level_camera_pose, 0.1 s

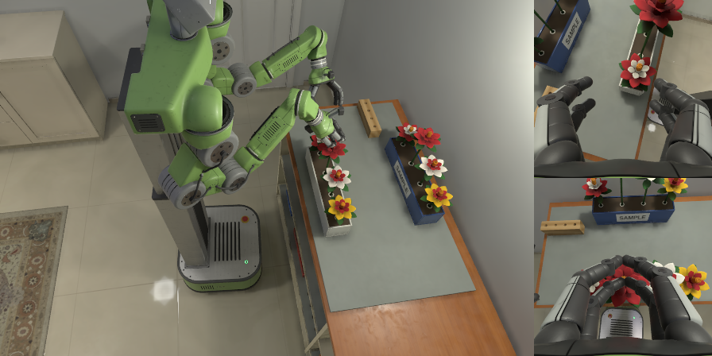R 267 1001 802, 62 78 9, 14 1 -99, 0, tips 18 -6 147, 18 6 147, -18 8 147, -18 -4 146. L 251 1043 993, 24 78 -57, -92 0 -40, 86, tips 18 51 147, 18 -51 147, -18 -51 147, -18 51 147. Base. Camera 1314, 2 85 53, 100 -2 0
R567750450562578509514501401000t500500500i500500500m500500500r500500500 L563761498524578443408500460086t500500500i500500500m500500500r500500500 B500500500

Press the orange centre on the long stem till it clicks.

R567753450562578509514500401000t500505498i500493497m500495498r500505498
